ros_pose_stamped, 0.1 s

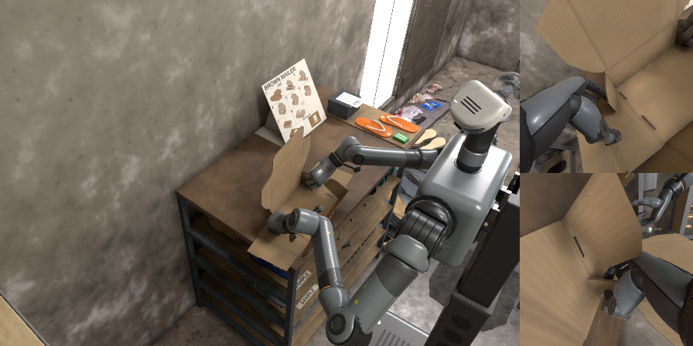R 565 -117 23, 65 4 -76, -7 100 -1, 0, tips 13 31 106, 24 45 105, 6 47 64, -14 43 56. L 495 169 50, 2 -17 -99, -100 9 -3, 43, tips 17 -7 124, 27 -89 125, 6 -44 74, -13 -40 66. Base. Camera -35 1011 1249, 44 -59 -68, -80 -59 0
right_pose: {position: {x: 0.5654, y: -0.1165, z: 0.0229}, orientation: {x: -0.035, y: 0.936, z: 0.008, w: 0.349}}
right_gripper: {position: 0.0000}
right_thumb: {thumb_x: 0.0128, thumb_y: 0.0314, thumb_z: 0.1065}
right_index: {index_x: 0.0239, index_y: 0.0455, index_z: 0.1046}
right_middle: {middle_x: 0.0056, middle_y: 0.0467, middle_z: 0.0636}
right_ring: {ring_x: -0.0136, ring_y: 0.0434, ring_z: 0.0558}
left_pose: {position: {x: 0.4946, y: 0.1694, z: 0.0502}, orientation: {x: 0.673, y: -0.735, z: 0.068, w: 0.050}}
left_gripper: {position: 0.0429}
left_thumb: {thumb_x: 0.0170, thumb_y: -0.0069, thumb_z: 0.1236}
left_index: {index_x: 0.0274, index_y: -0.0887, index_z: 0.1254}
left_middle: {middle_x: 0.0056, middle_y: -0.0439, middle_z: 0.0744}
left_ring: {ring_x: -0.0131, ring_y: -0.0403, ring_z: 0.0664}
base: {forward: 0.0000, left: 0.0000, turn_left: 0.000}

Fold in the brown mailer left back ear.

right_pose: {position: {x: 0.5646, y: -0.1168, z: 0.0057}, orientation: {x: -0.036, y: 0.939, z: 0.012, w: 0.341}}
right_thumb: {thumb_x: 0.0191, thumb_y: 0.0496, thumb_z: 0.0994}
right_index: {index_x: 0.0229, index_y: 0.0369, index_z: 0.0989}
right_middle: {middle_x: 0.0056, middle_y: 0.0453, middle_z: 0.0639}
right_ring: {ring_x: -0.0135, ring_y: 0.0430, ring_z: 0.0563}
left_pose: {position: {x: 0.4889, y: 0.1334, z: 0.0519}, orientation: {x: 0.675, y: -0.737, z: 0.023, w: 0.015}}
left_gripper: {position: 0.0080}
left_thumb: {thumb_x: 0.0180, thumb_y: -0.0309, thumb_z: 0.1206}
left_index: {index_x: 0.0254, index_y: -0.0637, index_z: 0.1234}
left_middle: {middle_x: 0.0056, middle_y: -0.0438, middle_z: 0.0720}
left_ring: {ring_x: -0.0131, ring_y: -0.0404, ring_z: 0.0640}
